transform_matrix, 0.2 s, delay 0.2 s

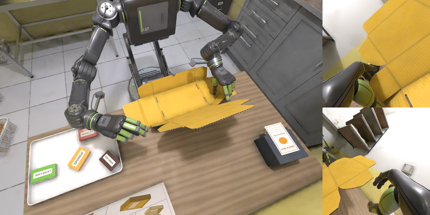R 670 -251 959, 50 65 -57, 34 46 82, 41, tips 15 18 124, 24 75 125, 6 75 125, -10 40 67, -22 39 60. L 609 152 869, 57 1 -82, -82 -2 -57, 77, tips 13 12 123, 24 -106 124, 4 -55 125, -10 -40 66, -21 -39 60. Base. Camera 840 -239 1447, -43 17 -89, 35 94 1
right matrix: -0.794 0.344 0.501 0.670 0.608 0.456 0.650 -0.251 -0.005 0.821 -0.571 0.959; gripper: 0.041; thumb: 0.015 0.018 0.124; index: 0.024 0.075 0.125; middle: 0.006 0.075 0.125; ring: -0.010 0.040 0.067; little: -0.022 0.039 0.060
left matrix: 0.018 -0.822 0.569 0.609 -1.000 -0.016 0.009 0.152 0.002 -0.570 -0.822 0.869; gripper: 0.077; thumb: 0.013 0.012 0.123; index: 0.024 -0.106 0.124; middle: 0.004 -0.055 0.125; ring: -0.010 -0.040 0.066; little: -0.021 -0.039 0.060
base: 0.000 0.000 0.000

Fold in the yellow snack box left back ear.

right matrix: -0.793 0.346 0.501 0.673 0.609 0.457 0.649 -0.250 -0.004 0.819 -0.573 0.957; gripper: 0.042; ring: -0.010 0.040 0.066; little: -0.021 0.040 0.060
left matrix: 0.026 -0.774 0.632 0.608 -1.000 -0.017 0.021 0.152 -0.005 -0.633 -0.774 0.854; thumb: 0.016 0.012 0.123; middle: 0.005 -0.053 0.124; ring: -0.010 -0.040 0.067
